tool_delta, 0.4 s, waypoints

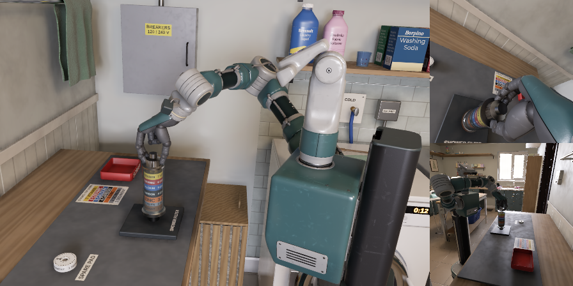R -142 378 893, 0 100 0, -93 0 36, 29, tips 15 22 124, 25 67 126, 7 65 125, -10 40 61, -21 40 55. Base. Camera 580, 2 34 94, 100 -5 0

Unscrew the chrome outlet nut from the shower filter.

R501499499500501471485t504531490i496479493m499485494r500501495l500501497 B500500500
